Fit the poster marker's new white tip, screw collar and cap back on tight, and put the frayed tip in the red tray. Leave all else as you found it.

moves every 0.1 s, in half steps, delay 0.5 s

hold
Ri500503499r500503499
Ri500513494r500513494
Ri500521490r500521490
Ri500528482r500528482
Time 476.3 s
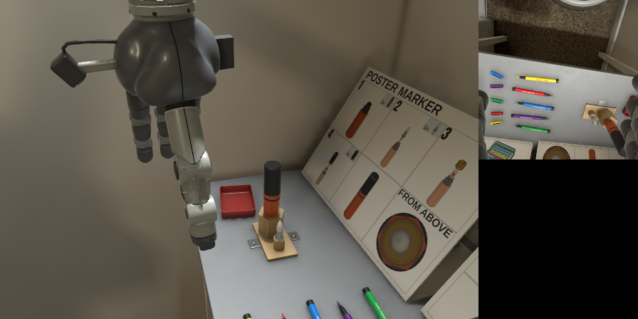C530 R487558345500600500466500594152t500408676i530590678m500590678r470590678e396450340

Ri500521485r500521485
Ri500512490r500512490
hold
Ri500508494r500508494
Rt500501500i500507494m500499500r500507494
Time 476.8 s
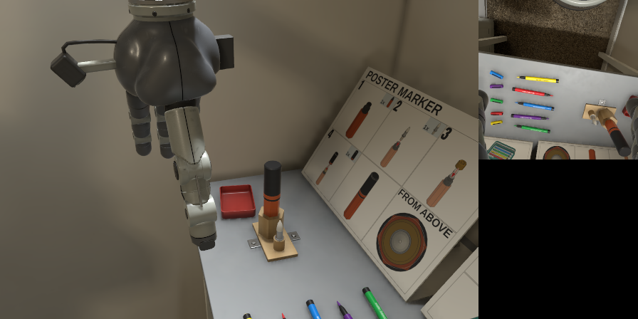C530 R487558345500600500466500594152t500408676i530611668m500590678r470611668e396450340

R506502508500520500500t500509500m500491500
R513504521500550500500t500512500m500488500
R517504532500572500500t500511500m500489500
R520506537500582500500t500509499m500490499
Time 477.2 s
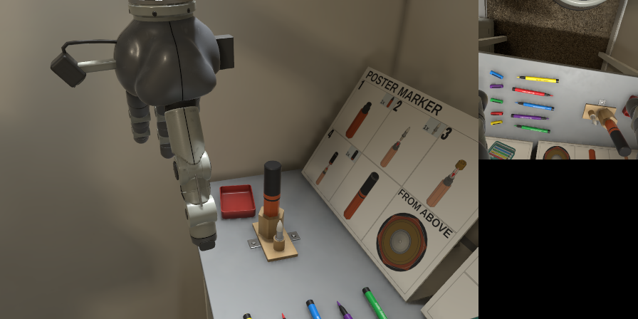C530 R487558345500600500466500594152t500407676i530619662m500590678r470619662e396450340

R522506537500586500500t500508499m500489499
R522506537500588500500t500507500m500489500
R522506537500590500500t500507500m500488500
R522508537499590498500t500507500m500488500
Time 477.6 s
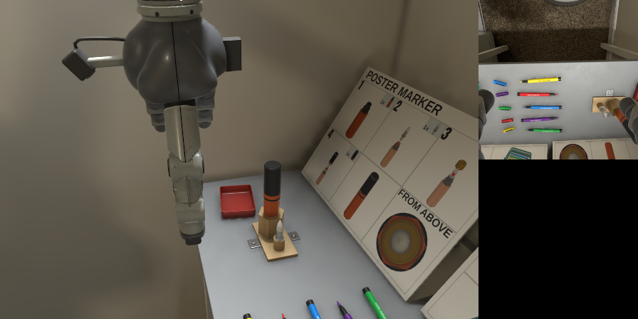C530 R489559349500600500499500600137t500418676i530625657m500579679r470625657e398451341

R522508537499588498500t500507500m500488500
R522508538502590499500t500508500m500488500
R522508538502592499500t500508500m500488500
R522510537499592498500t500509500m500488500
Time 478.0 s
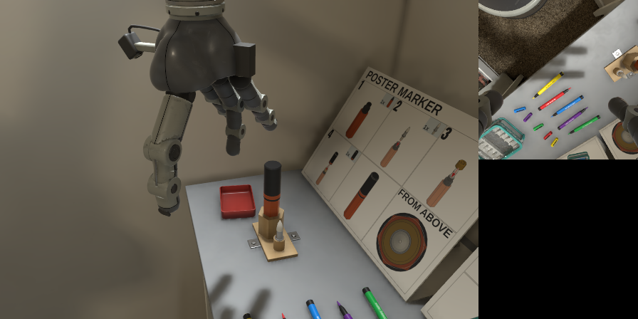C530 R494560357499600500563501578117t500426676i530625657m500566678r470625657e404453346

R520510537499594498500t500510500m500488500
R521510539502594499500t500510500m500488500
R522510538502594499500t500510500m500495500
R522510537499596498500t500509500m500495500e515520546
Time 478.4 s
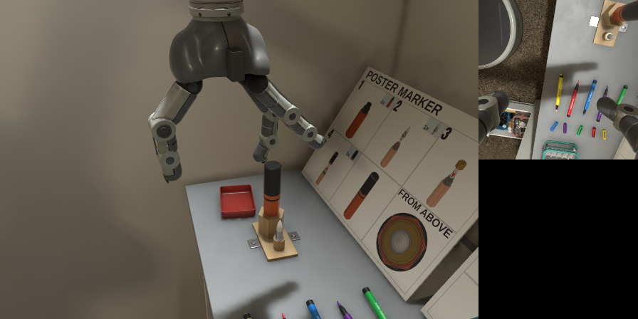C530 R499562365499600500598501519094t500434676i530625657m500552678r470625657e409456352

R522512538499598498500t500510500m500497500
R521512541500600500500t500511500
R522514538502600499500t500512500
R522516538501602497500t500502499m500495499
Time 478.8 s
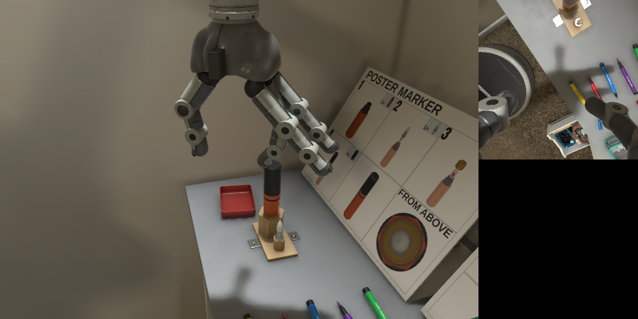C530 R503564373499600500590501456073t500443676i530625657m500540678r470625657e412458357

R521516539499602498500t500501500m500499500
R521516539500602500500t500503499m500497499
R520518537500602500500t500514498i500497502m500484496r500497502
R520520537499602498500t500505500i500499500m500501500r500499500
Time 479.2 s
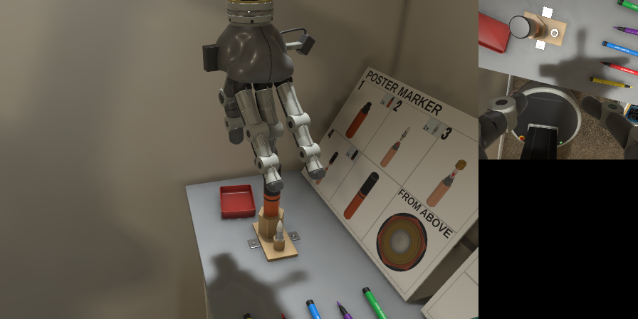C530 R508567382499600500534500406059t500454676i530625657m500536678r470625657e415464368

R521522539499606498500t500505499i500499500m500495499r500499500
R522524538500608500500t500498501i500502498m500510502r500502498
R521528535502606499500i500502499r500502499
R517528532501602497500
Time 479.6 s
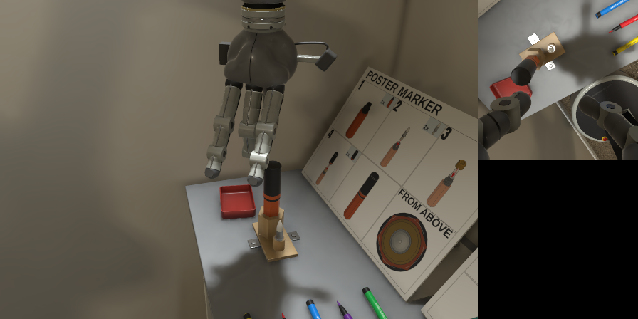C530 R513571391499600500448499415048t500460676i530624658m500531677r470624658e419473382

R514528529499594498500e505560550
R513524521500572500500e503562549
R506514510500534500500e499536529
hold
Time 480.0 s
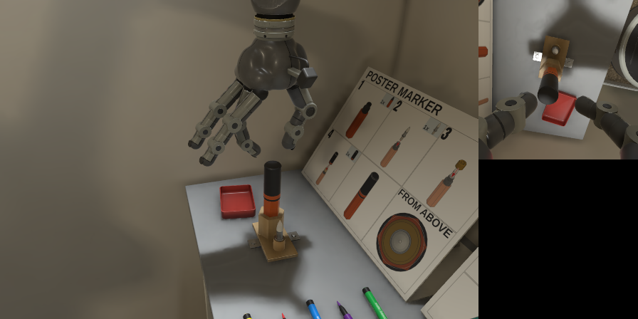C530 R517575399499600500404499471044t500464675i530624657m500531677r470624657e421482391

hold
hold
R493516494500500500500e492510512
R484532487t500504500m500497501e487522525
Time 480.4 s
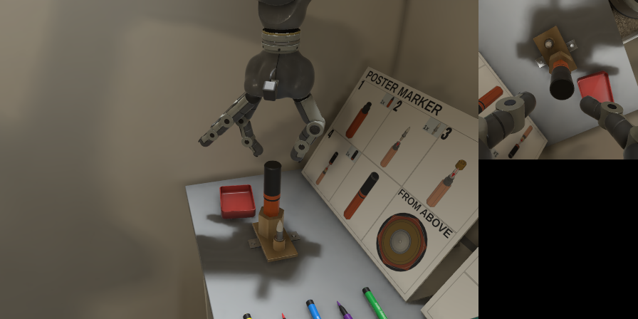C530 R520581404499600500405500532050t500462676i530625657m500535678r470625657e422495402

R487544490t500504499m500495499e491534530
R497546497t500514496i500497503m500479494r500497503e498542527
R502542499t500504499i500499500m500495499r500499500e502534516
R500532500t500512497i500497503m500484496r500497503e503520507
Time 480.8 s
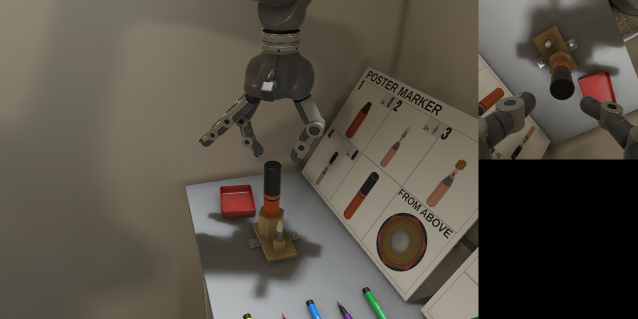C530 R519582404500600500405500533050t500462676i530625657m500535678r470625657e422497404

R499516498500496500500t500518494i500495504m500476491r500495504
R500506500500494500500t500528489i500492506m500460480r500492506
Ri500492506m500463481r500492506
Rt500528489i500492506m500461480r500492506
